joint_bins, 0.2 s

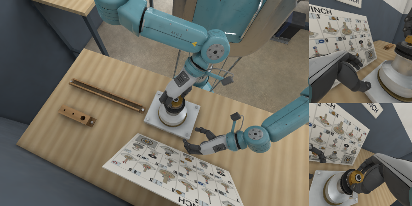R joints 86 11 -102 106 54 -105 134, 425 -50 206, 0 1 -100, 78 -62 0, 43, tips 15 16 124, 21 74 125, 4 74 125. L joints 45 30 -66 68 108 -32 -10, 500 58 82, -26 -66 -71, -92 39 -3, 54, tips 15 -12 124, 21 -81 125, 5 -81 126. Torso joints 439. Base. Camera 643 -20 725, -32 -17 -93, -39 92 -4

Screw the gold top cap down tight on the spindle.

128 129 127 128 127 130 125 76 125 113 132 129 136 130 128 133 129 128 128 128 128 128 128 128 146 128 128 128 128 128 128 128 128 128 128 128 128 128
